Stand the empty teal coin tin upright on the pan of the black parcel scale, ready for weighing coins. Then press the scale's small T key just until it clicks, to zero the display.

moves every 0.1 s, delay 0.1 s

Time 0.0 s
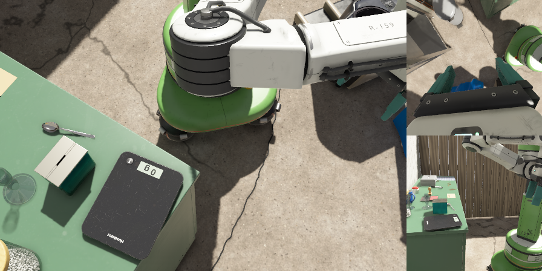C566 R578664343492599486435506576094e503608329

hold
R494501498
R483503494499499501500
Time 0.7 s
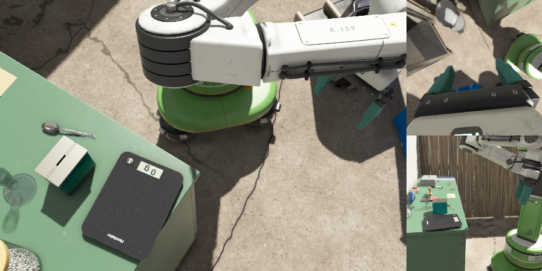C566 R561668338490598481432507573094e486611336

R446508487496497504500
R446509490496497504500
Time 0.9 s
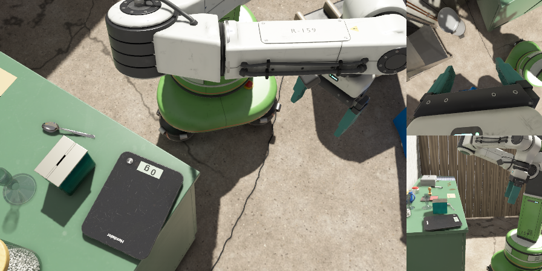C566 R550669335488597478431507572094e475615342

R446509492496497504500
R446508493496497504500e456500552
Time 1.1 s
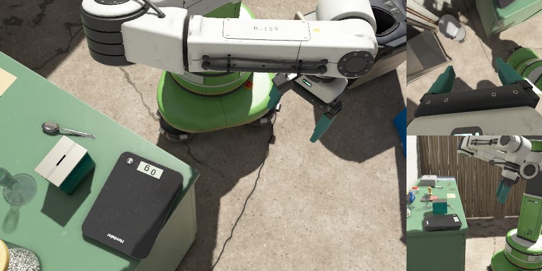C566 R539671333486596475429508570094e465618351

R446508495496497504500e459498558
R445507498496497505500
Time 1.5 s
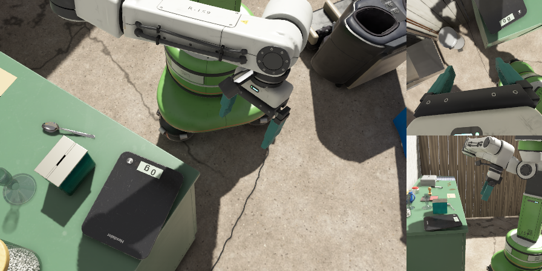C566 R516675332481593469425507566094e448620376

R446508501496498504500
R446508502496497504500
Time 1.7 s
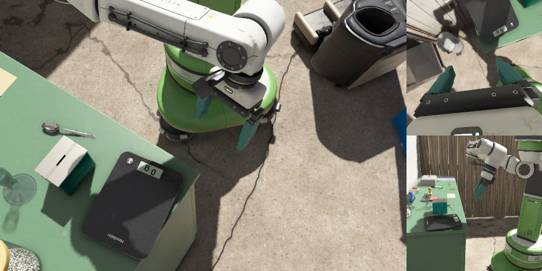C566 R504677332479592466424507565094e443625389

R446508504496497504500
R445508505496497505500
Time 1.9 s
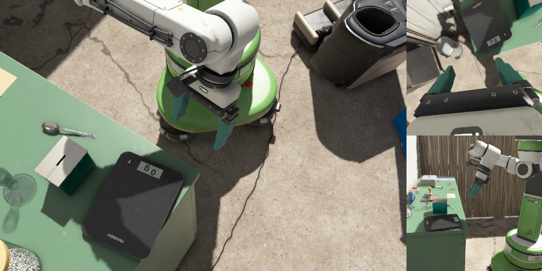C566 R493678332478590463423507563094e440630403

R446508506496497505500
R446509507496498504500
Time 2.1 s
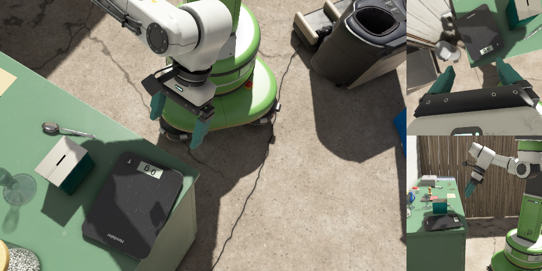C566 R481680334476589460421505561094e439634417

R446509507497498504500
R446510508497497505500
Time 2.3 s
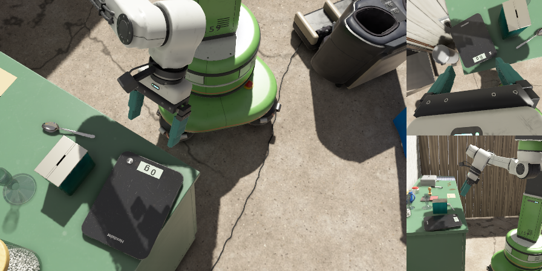C566 R470682335474587458420505560094e441639429

R447511508496497505500
R447512508496498505500
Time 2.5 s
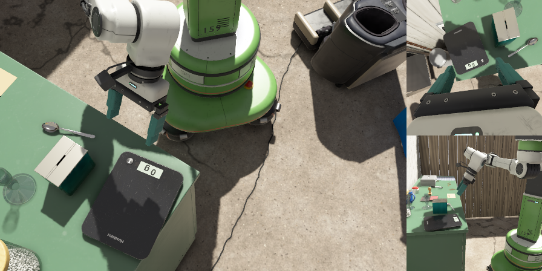C566 R459685337472585455418504558094e443643439

R448514507497498504500
R449516506497498504500
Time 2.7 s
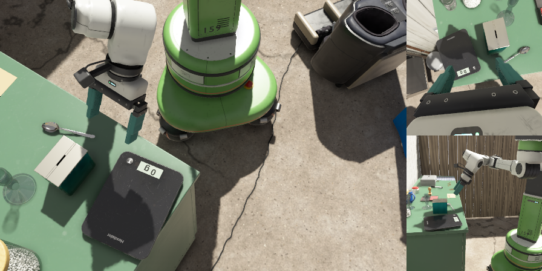C566 R448688338470583453418502557094e446647446

R454518503497498504500
R460520500497498504500
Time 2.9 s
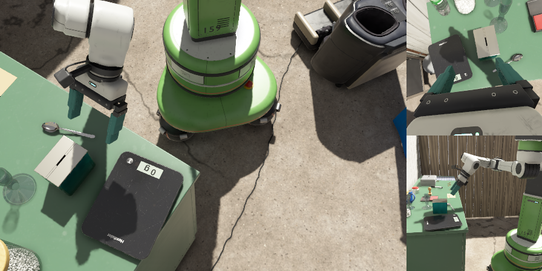C566 R438691339469581451417501555094e448652450

R467519498
R474517498499500502500
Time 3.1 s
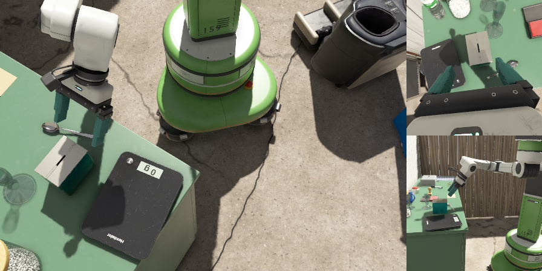C566 R430696339468580449416501554094e449655451

R482513497
R488509498499500501500
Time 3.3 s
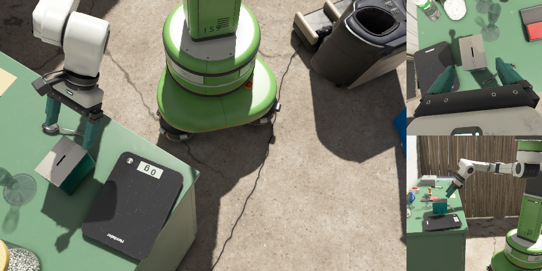C566 R426699338467579449416500554094e449657451

R493504499
R497501500
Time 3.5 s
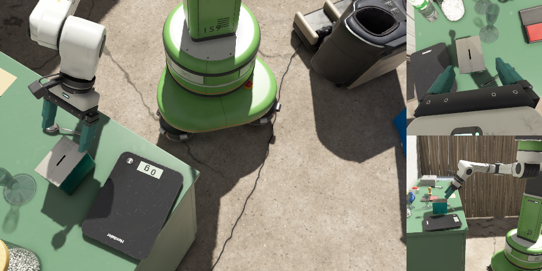C566 R424700338467579448416500554094e449658451

hold
hold
R501501499
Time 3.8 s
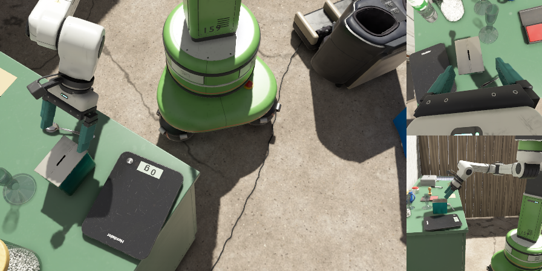C566 R424700338467579448416500554094e449658451

R504506495
R506513491501499500500
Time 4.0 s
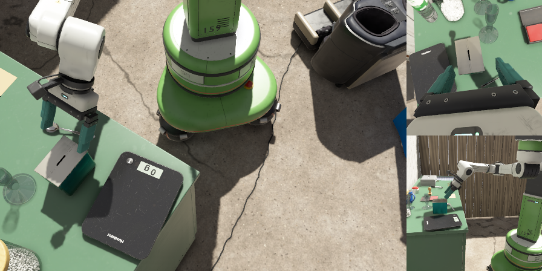C566 R425701337466579448416500554094e449659450

R502519487
R495523484
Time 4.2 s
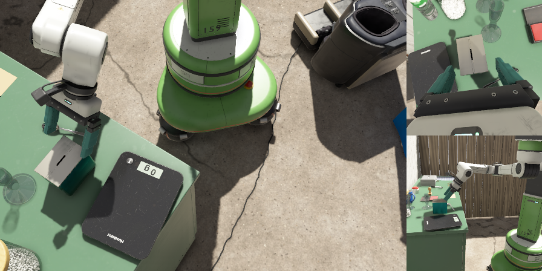C566 R425705335467579449416499554094e448661447

R491525484
R490524485
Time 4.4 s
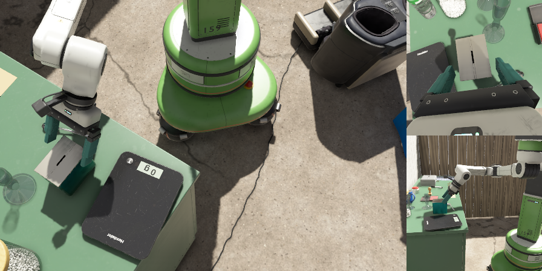C566 R424710331467579449415500553094e447664444

R491520487
R493516489500500500495
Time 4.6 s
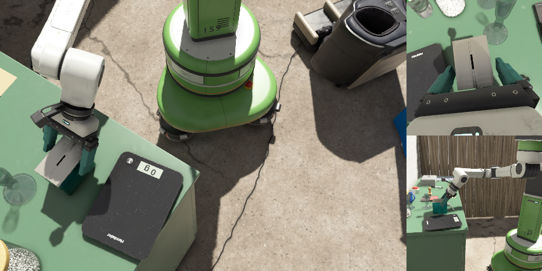C566 R422715328467579449416500553094e447666441

R496512492
R497508495
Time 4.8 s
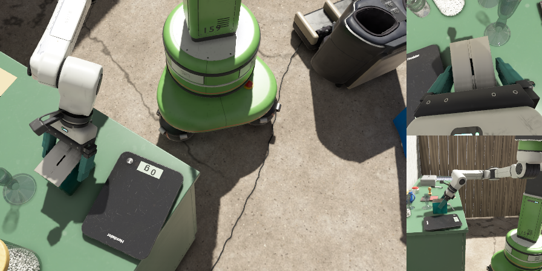C566 R421718326467579449415500553094e447668439

hold
R500500499
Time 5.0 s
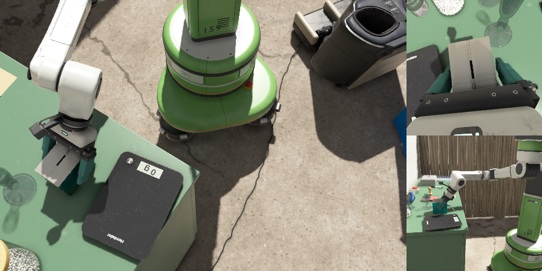C566 R420719326467579449416499553089e447668438

R500499499499500500495
hold
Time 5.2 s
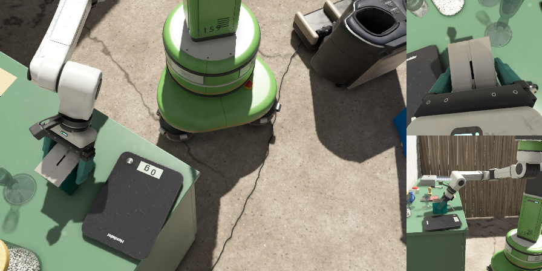C566 R420718326467579448415500553084e447668438

R500500500500500500495
hold
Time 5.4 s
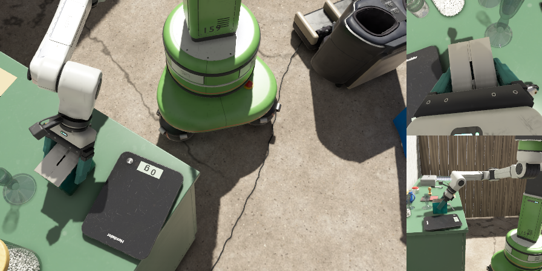C566 R420719326467579448415500553079e447669438

R500500500500500500495
hold
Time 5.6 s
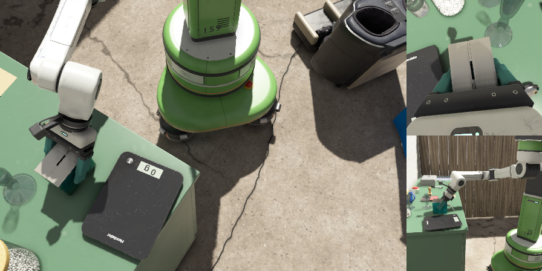C566 R420719325467579448415500553076e447669438

R500500501500500500495
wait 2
R500500500
R500493500
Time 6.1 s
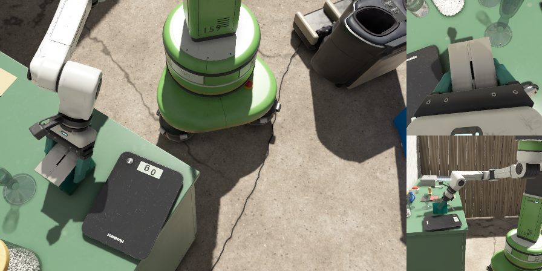C566 R420719326467579448415500553076e447669438

R500483500
R505472496e494481498
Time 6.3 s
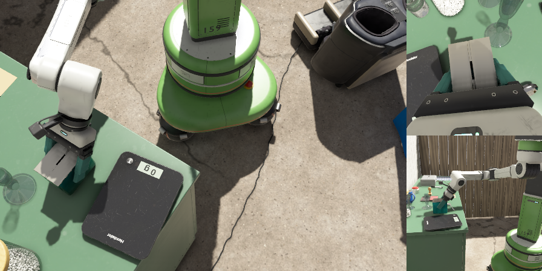C566 R420716326467579448416500554076e446667438

R514467492500498500500
R527473484500497500500
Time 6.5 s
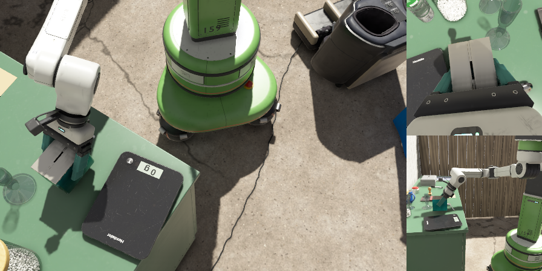C566 R423709324468579448415500553076e445662437

R538486476500495500500
R546496471500494500500
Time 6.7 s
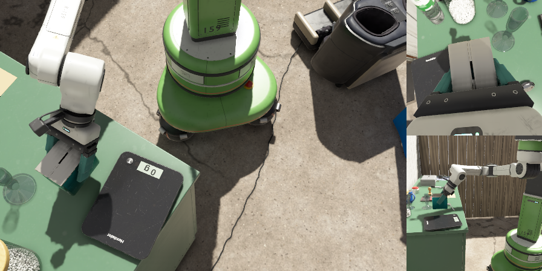C566 R430706319469579447413500550076e443661433

R548499470500494500500
R547499472500494500500
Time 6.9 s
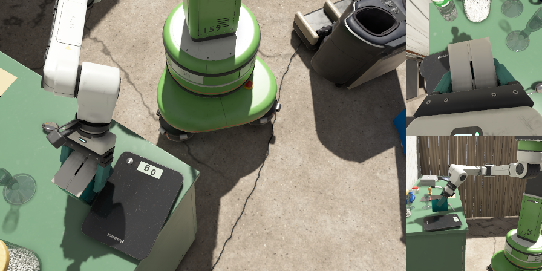C566 R440706313472579446411500546076e442661426

R542499474499495500500
R535501479499496500500
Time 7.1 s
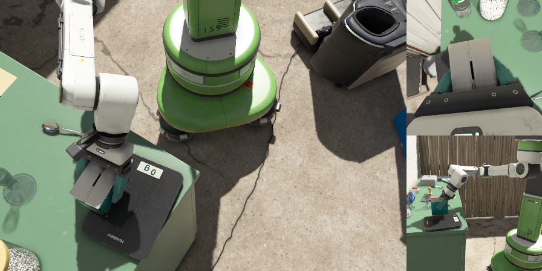C566 R449706307474579445410500543076e441662419

R528505483500496500500
R519508489
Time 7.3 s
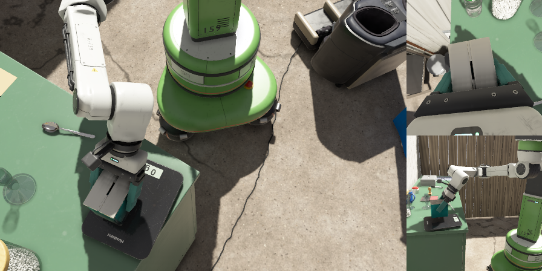C566 R455707304475579444408500540076e441663414

R511509494
R504506498
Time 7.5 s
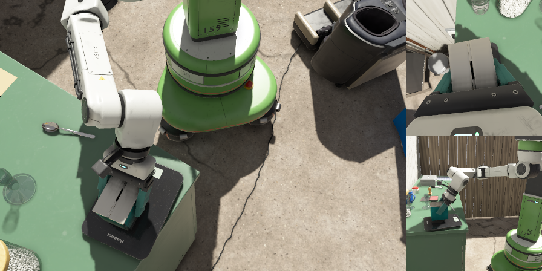C566 R458709302476579444408500539076e441664412

R501502500
hold
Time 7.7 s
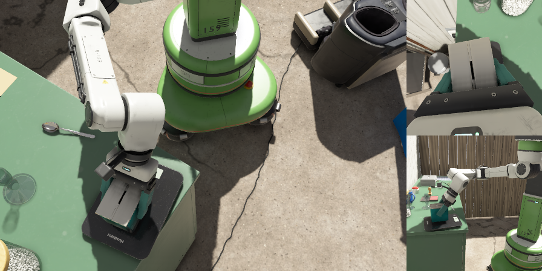C566 R458710302476579444408500539076e441664412

R500499501
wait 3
R500503500
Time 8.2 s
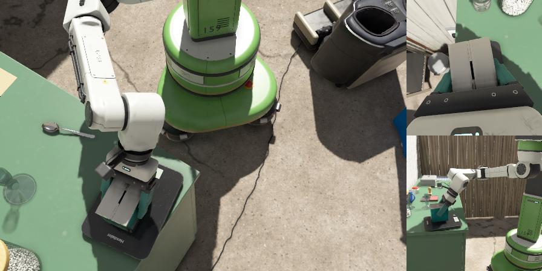C566 R458710302476579444408500539076e441665412

R500507500
R500509500
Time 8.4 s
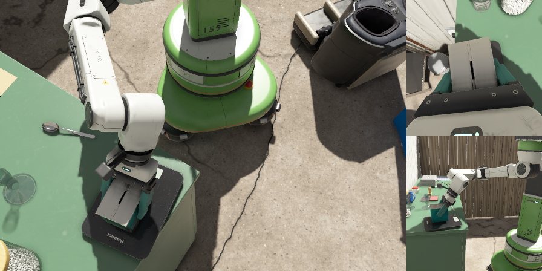C566 R458712302476579444408500539076e442665412

R500508500500500500518
hold
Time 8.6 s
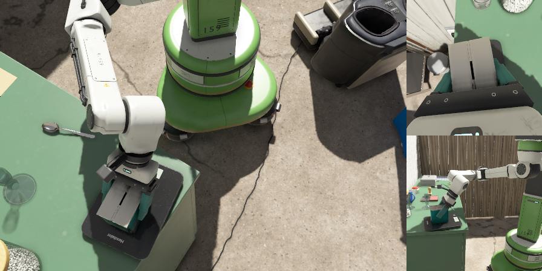C566 R458714302476579444408500539076e442667412

R500501501
hold
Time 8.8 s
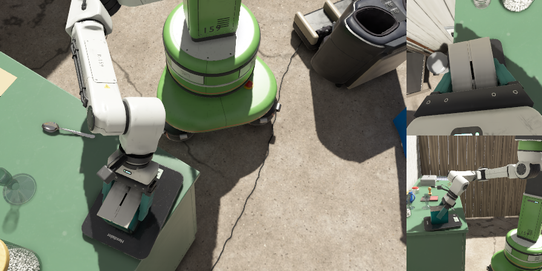C566 R458714302476579444408500539076e442667412

hold
hold
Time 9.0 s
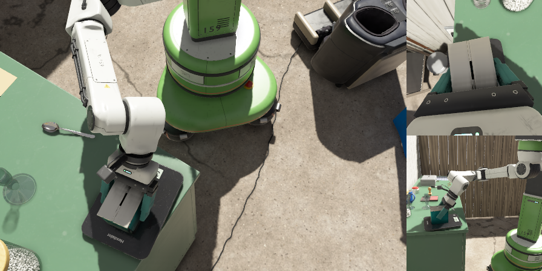C566 R458714302476579444408500539093e442667412

hold
hold
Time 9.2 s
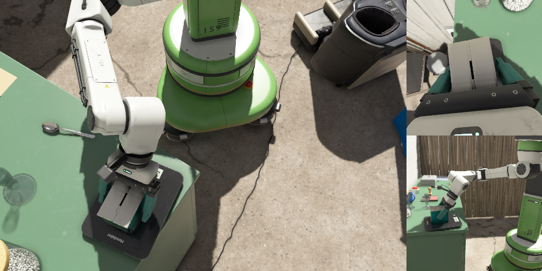C566 R458714302476579444408500539094e442667412

hold
hold
R504498510
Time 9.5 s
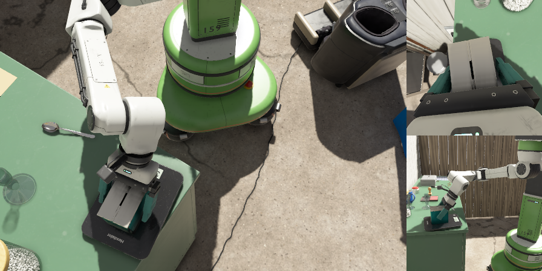C566 R458714302476579444408500539094e442667412

R509497521501500499500
R513496530
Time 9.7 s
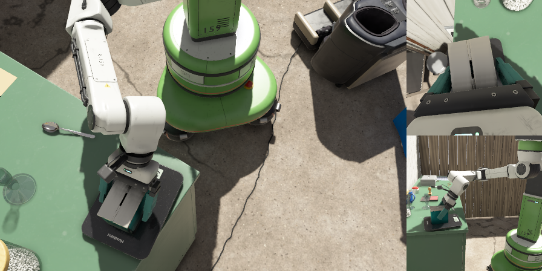C566 R459714305476579444408500539094e442667415

R514496534502500499500
R514496538502500499500
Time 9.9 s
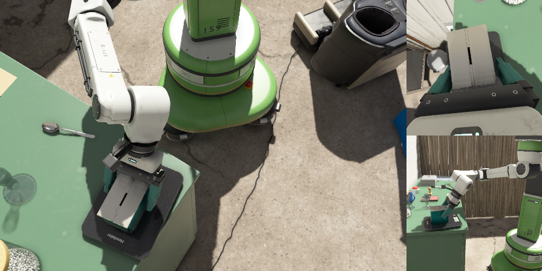C566 R462713311476580445408500539094e442666421

R511497537502500499460
R499501532502500499460
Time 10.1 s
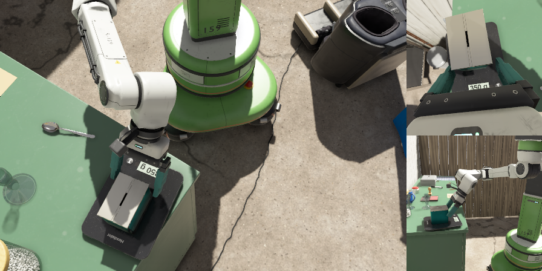C566 R465712319477581446408500539094e443666428

R486506525502500499460
R479508519
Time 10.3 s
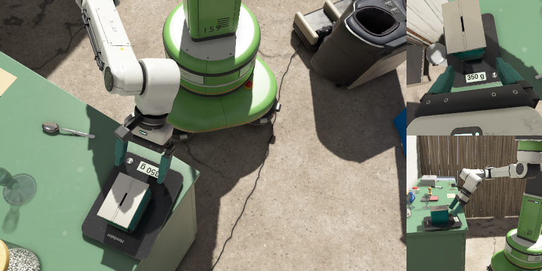C566 R464713326477582447408500539094e445665434

R479507514501500500500
R484506509501500500460
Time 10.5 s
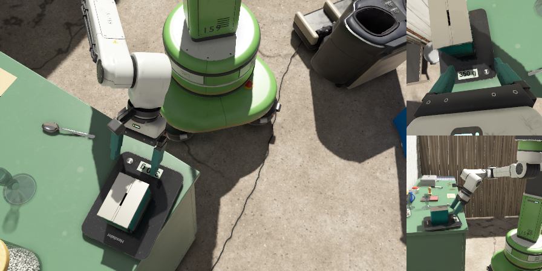C566 R459715329478582447408500539080e446665439

R489504505500500500460
R494502503
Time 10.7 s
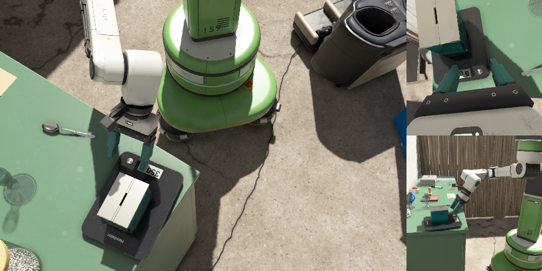C566 R456716331478582448408500539062e447664441

hold
hold
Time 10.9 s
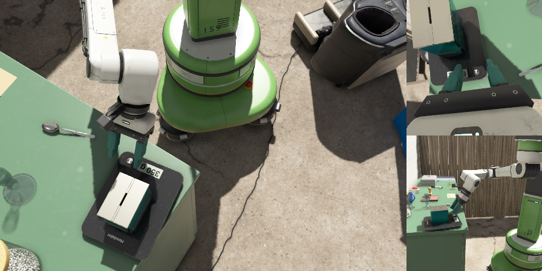C566 R455716331478582448408500539050e447665442

hold
hold
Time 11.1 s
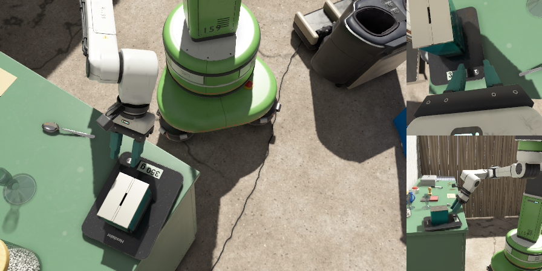C566 R455716331478582448408500539035e447665442

hold
hold
R500502500500500500465
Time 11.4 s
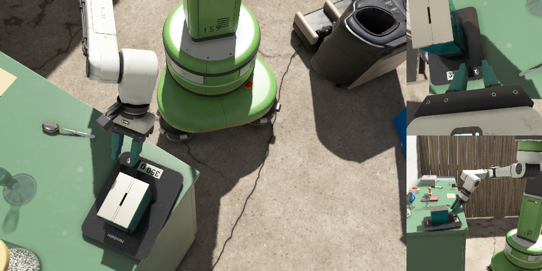C566 R455716331478582448408500539035e447665442

R501505500
R501506500
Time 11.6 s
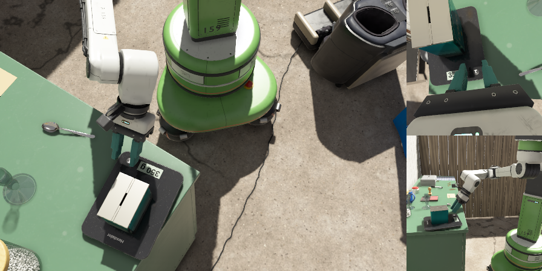C566 R456717331478582448408500539035e447665442

R500506500
R499506500
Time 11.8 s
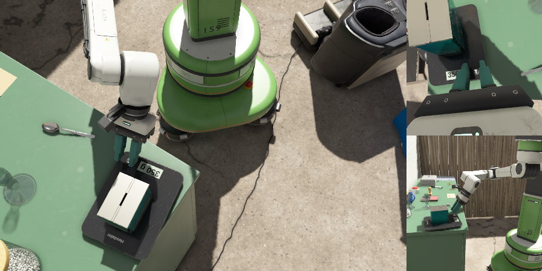C566 R456718331478582448408500539017e447666442

R500506500
R501506500
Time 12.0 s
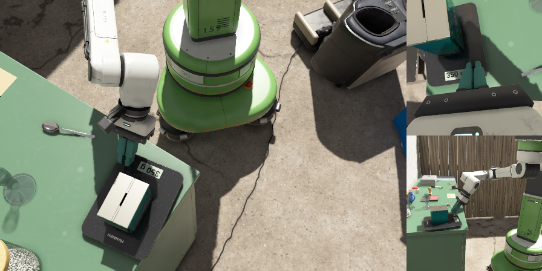C566 R455720331478582448408500539000e448667442

R501506500
R500505500
